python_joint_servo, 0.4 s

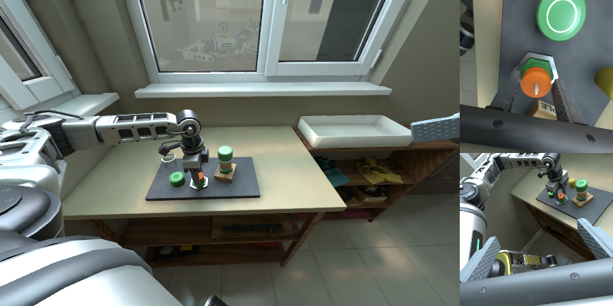R joints 68 35 -17 130 -66 87 17, 277 -58 398, -1 86 -52, 98 -10 -19, 110. L joints 64 73 -73 114 -101 85 161, 380 331 59, 0 0 -100, 86 51 1, 46. Torso joints 384. Camera 114 43 468, 67 39 -63, 51 -86 0
right.servo_j([1.183, 0.618, -0.297, 2.263, -1.147, 1.526, 0.294])
right.gripper.move(0.110)
left.servo_j([1.110, 1.270, -1.279, 1.985, -1.758, 1.487, 2.809])
left.gripper.move(0.046)
torso.move(0.384)

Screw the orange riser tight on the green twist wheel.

left.servo_j([1.110, 1.267, -1.278, 1.977, -1.750, 1.491, 2.666])
left.gripper.move(0.035)
